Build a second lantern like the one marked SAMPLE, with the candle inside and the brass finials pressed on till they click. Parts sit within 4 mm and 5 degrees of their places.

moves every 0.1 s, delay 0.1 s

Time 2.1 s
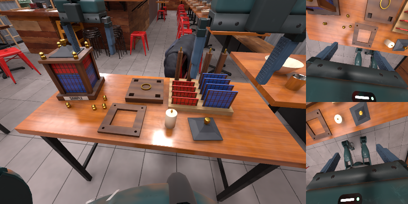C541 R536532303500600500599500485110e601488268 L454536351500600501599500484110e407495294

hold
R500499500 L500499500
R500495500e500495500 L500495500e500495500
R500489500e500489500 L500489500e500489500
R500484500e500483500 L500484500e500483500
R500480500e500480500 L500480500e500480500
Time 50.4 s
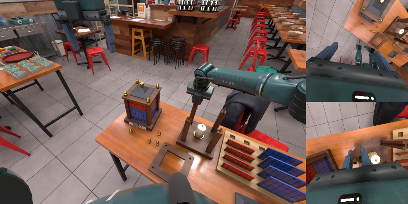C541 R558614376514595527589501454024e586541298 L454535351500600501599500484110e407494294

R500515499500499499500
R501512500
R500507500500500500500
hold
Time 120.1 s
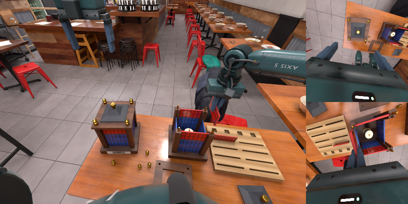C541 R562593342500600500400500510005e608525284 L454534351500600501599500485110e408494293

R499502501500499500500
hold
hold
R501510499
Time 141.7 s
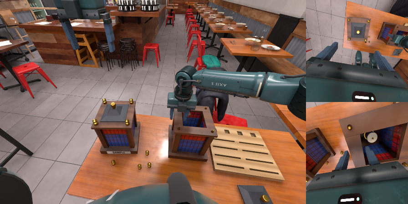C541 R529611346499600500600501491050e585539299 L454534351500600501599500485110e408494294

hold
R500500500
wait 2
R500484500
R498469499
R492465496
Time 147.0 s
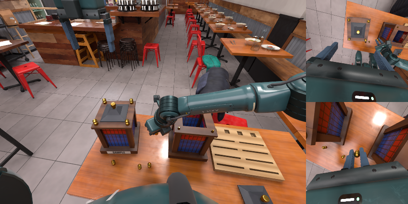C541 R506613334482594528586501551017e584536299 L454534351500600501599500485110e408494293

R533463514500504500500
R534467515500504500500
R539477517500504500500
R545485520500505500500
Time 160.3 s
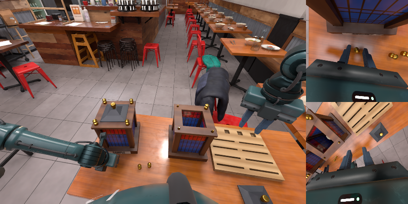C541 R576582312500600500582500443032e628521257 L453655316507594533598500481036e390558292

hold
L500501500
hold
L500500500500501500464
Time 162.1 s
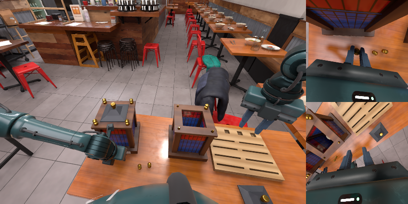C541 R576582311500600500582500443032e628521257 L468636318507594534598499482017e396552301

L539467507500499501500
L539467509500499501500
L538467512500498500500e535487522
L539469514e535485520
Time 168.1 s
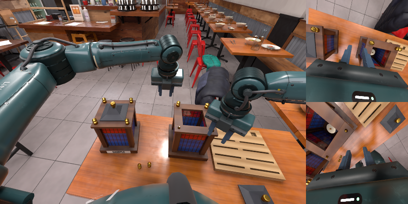C541 R551598311500600499576499435036e613524280 L508584357502596526600500491032e433532319

R459529501500505501500 L450499483494500501500
R459529501500504501500e465513529 L450499483494500501500
R459530501501504500500 L450499483494500501500
R458529501501505500500 L450498484494500501500
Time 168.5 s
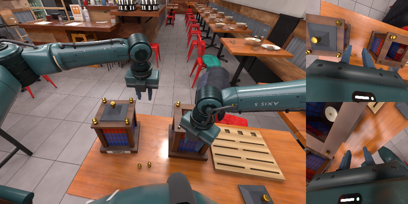C541 R533611311500600500571500430036e597530293 L486583349502598518600500491032e412532313

R458530501500505501500 L449499483494500501500
R459529501500505501500 L450499483494499501500
R459529500501505500500 L450498484494499501500
R458529500501504500500 L451498484494500501500e466499470
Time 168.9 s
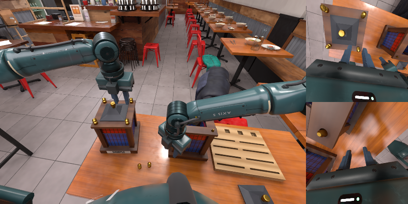C541 R514624311500600500565500424036e580540300 L465582342501599510600500492032e395533301

R458530501500504500500 L453499484494500501500
R459529501500505501500 L457498486494500501500
R462528501501505501500 L466498489
R465526501501504500500 L476499492497500501500
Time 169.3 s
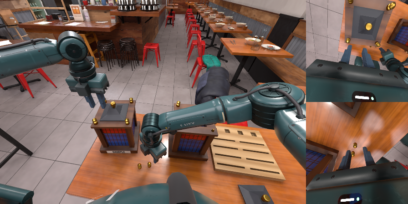C541 R496637311500600499560500420036e561551302 L445581335500600502600500492032e384534289

R472520500500503500500 L487500495
R480514500500502501500 L496500499499500500500
R490507501 L500500500
R497502501
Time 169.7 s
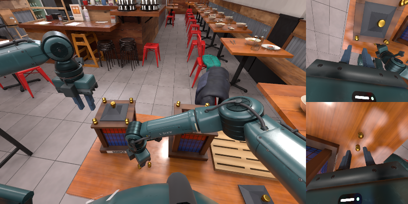C541 R485645311500600500557500418036e552557300 L440581333500600500600500491032e382534286

hold
hold
R501504497500501500500
R501510494
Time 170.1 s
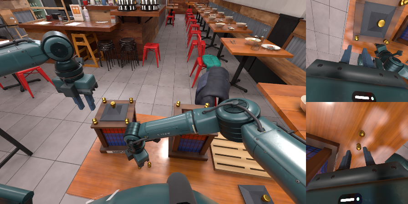C541 R485646311500600500556500417036e552557300 L440581333500600500600500491032e382534286

R501518495
R500523499
R500522500
R500515500
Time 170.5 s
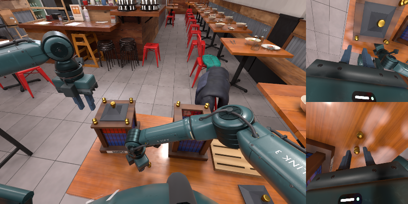C541 R485655309500600500556500417036e550563299 L440581333500600500600500491032e382534286

R500507500
hold
hold
R500500500499500500464
hold
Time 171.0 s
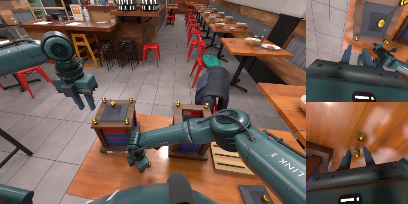C541 R485656309500600500556500417035e550564298 L440581333500600500600500491032e382534286

hold
hold
hold
hold
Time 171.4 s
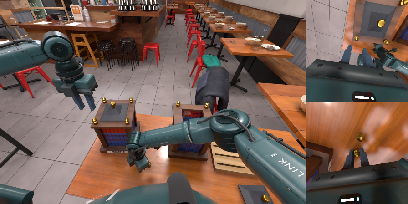C541 R485656309500600499556499417017e550564298 L440581333500600500600500491032e382534286

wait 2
R501485500
R504468501
R511458506500499500500
R519455509
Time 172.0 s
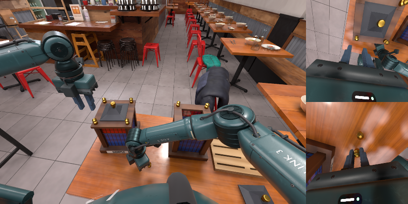C541 R487647310500600499556500417017e554556301 L440581333500600500600500491032e382534286

R522454511500499500500e527467506
R523454511500498499500e524465504
R523454511
R523454511499499500500
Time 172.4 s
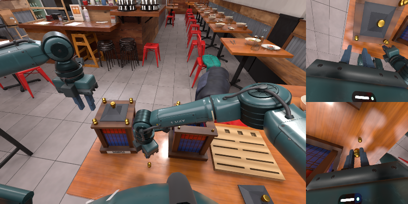C541 R496627315500600500558500419017e566542303 L440581333500600500600500491032e382534286

R523454511499498500500
R523454510
R523454510500499500500
R523455511500499500500
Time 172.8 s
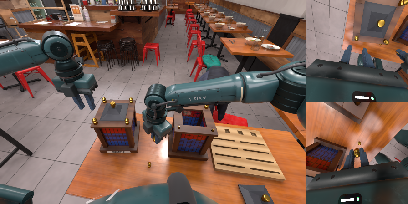C541 R506607320500600500560500420017e577530301 L440581333500600500600500491032e382534286

R524460512499498500500
R525469512
R528484514500498499500
R530498514
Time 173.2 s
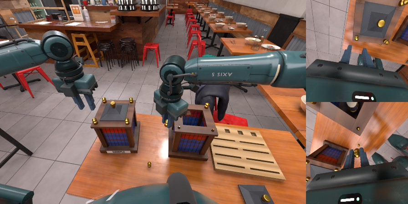C541 R517591326499600499562500421017e587524297 L440581333500600500600500491032e382534286

R526508512500498500500
R519511510
R510508506
hold
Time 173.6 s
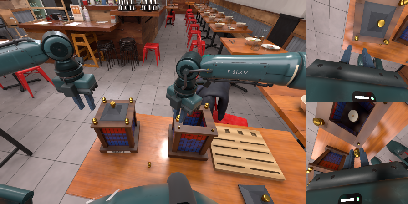C541 R527594331500600499563500423017e592527295 L440581333500600500600500491032e382534286

hold
hold
R501505497
R501510494
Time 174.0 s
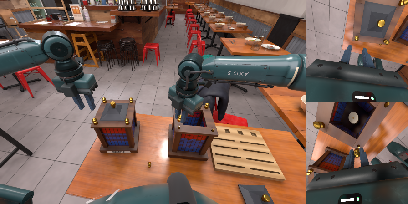C541 R527595330500600499564500423017e592527295 L440581333500600500600500491032e382534286

R501511495
R500510497
R500513499e499502501
R500514500
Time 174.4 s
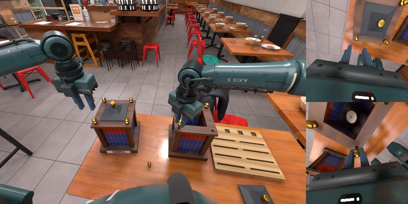C541 R527601329500600499563499423017e592529295 L440581333500600500600500491032e382534286

R500509501
R500503500
hold
hold
R500504500
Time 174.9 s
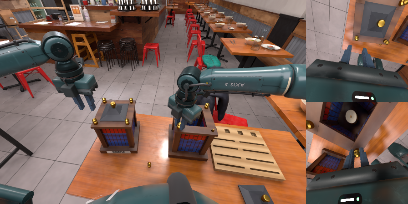C541 R527603329500600499563500423017e592530295 L440581333500600500600500491032e382534286

R500508500
R500510500
R500512500
hold
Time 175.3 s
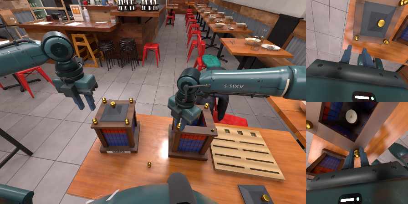C541 R527605329500600500563500423017e592531296 L440581333500600500600500491032e382534287

hold
R501504499
R501498499
R500495499
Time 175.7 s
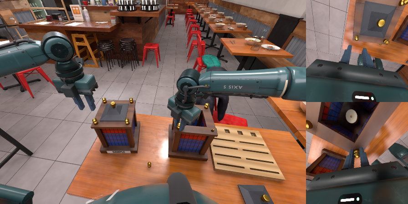C541 R527605329500600500564500423017e592531296 L440581333500600500600500491032e382534287

R500493500
hold
hold
hold
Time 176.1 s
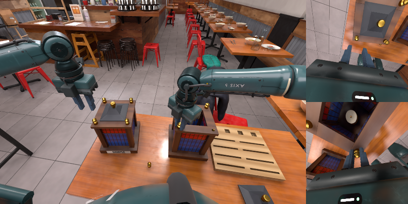C541 R527604329500600499564500423017e592530295 L440581333500600500600500491032e382534286

R499500499
R499502499500500499515
R500502499
hold
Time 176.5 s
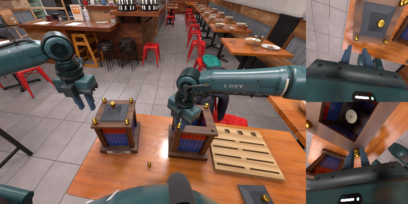C541 R527604329500600499564499423028e592531296 L440581333500600500600500491032e382534286

hold
R500501500
hold
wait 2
R500485500
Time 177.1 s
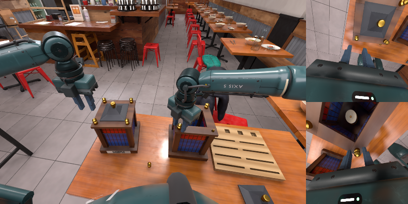C541 R527605329501600499563499423032e592531296 L440581333500600500600500491032e382534286

R499469499
R496462498
R491465495500501500500
R482474491
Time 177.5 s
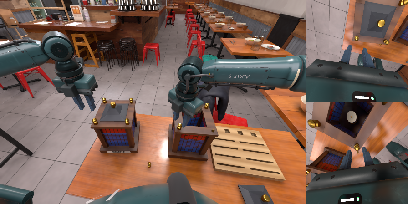C541 R526592328500600500563499423032e592524295 L440581333500600500600500491032e382534286

R474486488500502500504
R472501487500503500500
R473514487
R478530490500502500500
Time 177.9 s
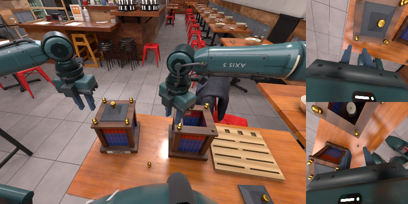C541 R516588323500600500561500420036e584523297 L440581333500600500600500491032e382534286

R483541492e485516508
R486547494
R486548494500501501500
R485549493
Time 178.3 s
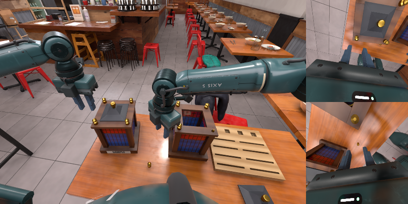C541 R508606319500600499559499420036e577532301 L440581333500600500600500491032e382534286

R485548494501502500500
R486548494
R486547493
R487545493500501500500
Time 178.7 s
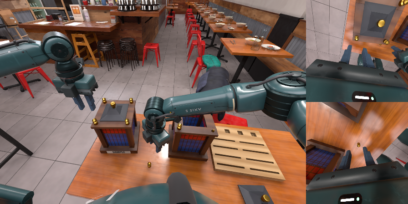C541 R502627316500600500558499418036e568545302 L440581333500600500600500491032e382534286

R488542494
R490533496501501500500
R492523497
R496512498
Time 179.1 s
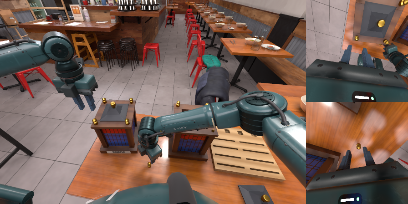C541 R497644313501600500557500418036e562554301 L440581333500600500600500491032e382534286

hold
hold
hold
R502504497499501501500
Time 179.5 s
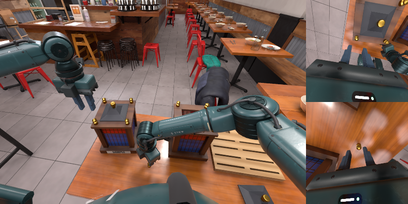C541 R496646313500600500557500418036e561555301 L440581333500600500600500491032e382534286

R503510495498501501500
R502518496
R501523499
R500521500
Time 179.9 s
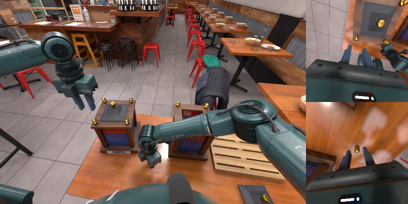C541 R497653311500600498556499417036e561560300 L440581333500600500600500491032e382534286

R500515500
R500507500
hold
hold
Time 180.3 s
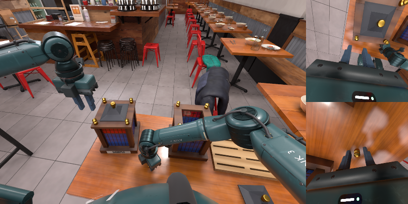C541 R497657312500600498556499417036e560562299 L440581333500600500600500491032e382534286

R500500500500500500464
hold
hold
hold
hold
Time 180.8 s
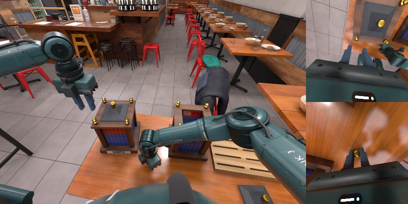C541 R497657312500600498556499417017e560562299 L440581333500600500600500491032e382534286

hold
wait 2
R501485499
R503469498
R513460495500501500500
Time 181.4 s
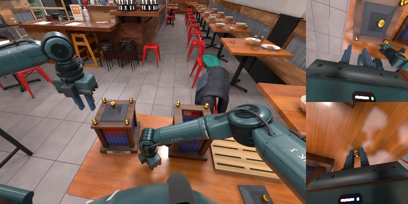C541 R497650311499600499556499417017e562558301 L440581333500600500600500491032e382534286

R522458492500503500500e528467504
R528457492500503500500
R529457494500503499500
R530457497499504499500
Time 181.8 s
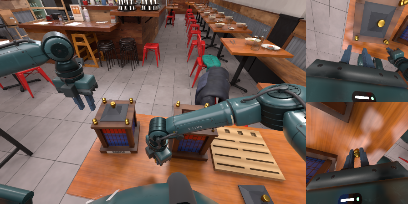C541 R508631308499600500552500415017e576544301 L440581333500600500600500491032e382534286

R531457499499504500500
R533458503500504500500
R535461507500504499500
R537464511499505499500
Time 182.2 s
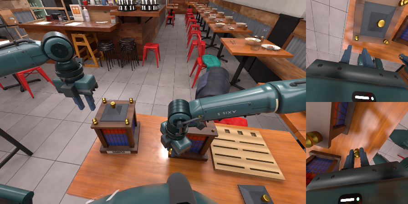C541 R523613310499600500547500412017e592532296 L440581333500600500600500491032e382534286

R538466514499505500500
R538467516500505500500e528481479
R538468517500505500500e524481479
R538471518500505499500e522487480
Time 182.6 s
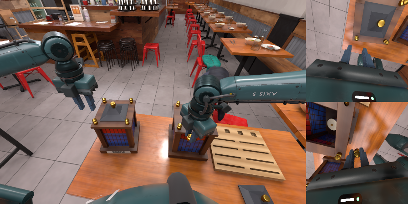C541 R539599317499600499540500408017e605523287 L440581333500600500600500491032e382534286

R537476518500505499500e519493482
R536488516500505500500e517498484
R535500515500505500500
R530508511500504500500
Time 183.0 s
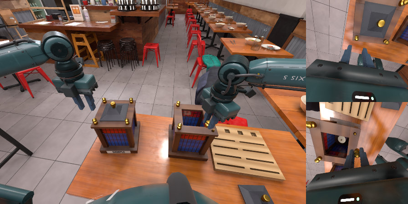C541 R555593324500600499533500406017e613522280 L440581333500600500600500491032e382534286

R522509507500503499500
R512505503
hold
hold
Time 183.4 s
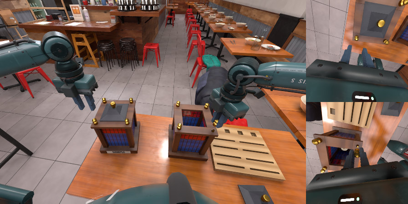C541 R561595326500600499530499405017e615524278 L440581333500600500600500491032e382534286

hold
R499509500
R499517500
R499519500
R500514501
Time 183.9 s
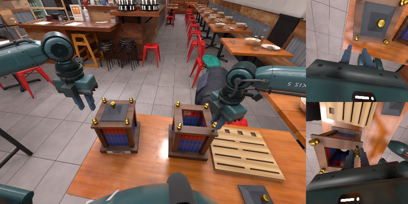C541 R561600326500600499530499405017e615527279 L440581333500600500600500491032e382534286

R500507500
hold
hold
hold
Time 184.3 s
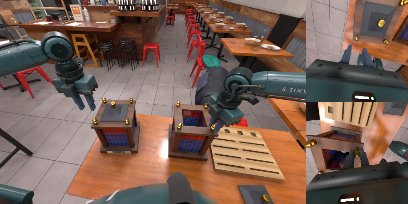C541 R560602326500600500530500405017e615527279 L440581333500600500600500491032e382534287

R500494500
R500486500
R500482500
R500485499
R500491500
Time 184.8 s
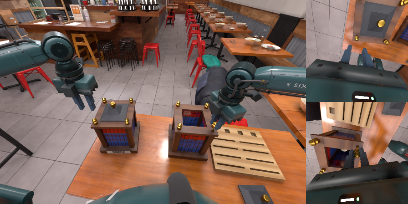C541 R560597326500600499530499405017e615525278 L440581333500600500600500491032e382534286

hold
R500500500
hold
R500502500
R501509499
